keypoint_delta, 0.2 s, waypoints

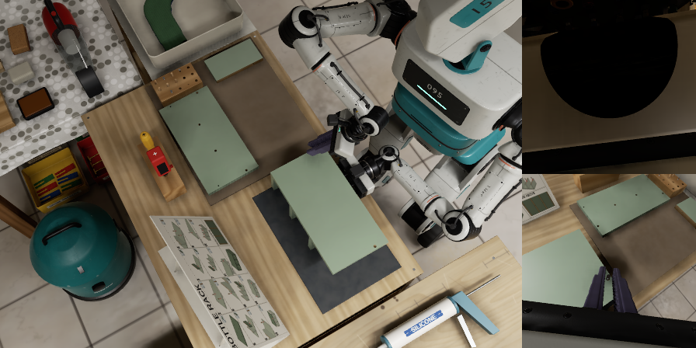R 81 1482 708, -57 82 11, 19 0 98, 14. L 88 1569 586, -87 0 -49, 49 0 -87, 16. Base. Camera 1628, -4 92 39, 100 5 0

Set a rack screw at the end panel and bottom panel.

R499502499500500494503499510 L500499500492500513508500485 B500500500
